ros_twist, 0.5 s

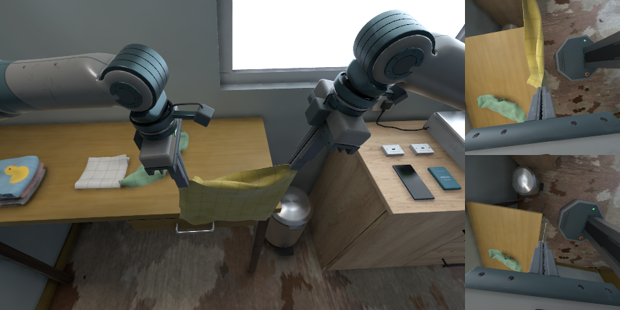R 435 -157 1106, 6 25 -97, -100 0 -7, 2. L 432 94 1061, 3 -7 -100, -100 0 -3, 2. Base. Head -3 49. Camera 134 -5 1486, 66 -3 -75, -5 -100 0

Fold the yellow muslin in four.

right_twist: {linear: {x: 0.069, y: -0.001, z: -0.096}, angular: {x: 0.01, y: 0.06, z: 0.01}}
right_gripper: {position: 0.000}
left_twist: {linear: {x: 0.041, y: 0.001, z: -0.088}, angular: {x: 0.00, y: 0.00, z: 0.00}}
left_gripper: {position: 0.005}
cmd_vel: {linear: {x: 0.000, y: 0.000}, angular: {z: 0.000}}
head: {pan: 0.00, tilt: 0.00}
